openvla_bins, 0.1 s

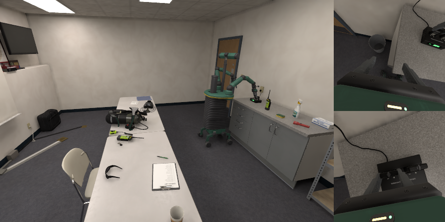R 1701 -291 3002, 35 86 37, 9 36 -93, 53. L 1381 -486 3166, 40 83 40, 18 36 -92, 90. Base. Camera 1045, 0 -93 -36

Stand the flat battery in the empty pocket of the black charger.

128 128 128 128 128 128 101 128 128 128 128 128 128 208 128 128 128
